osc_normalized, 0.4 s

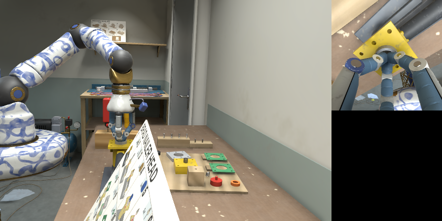R 434 -102 142, 0 -1 -100, -93 -36 1, 0, tips 0 -6 147, 6 4 147, -5 4 147. Base. Camera 455 -981 400, 14 97 -18, 99 -14 3

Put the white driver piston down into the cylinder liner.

[-0.079, -0.032, 0.123, 0.021, -0.043, -0.002, 0.16, 0.000, -0.402, 0.118, 0.397, 0.232, 0.181, -0.412, 0.240, 0.180, 0.000, 0.000, 0.000]
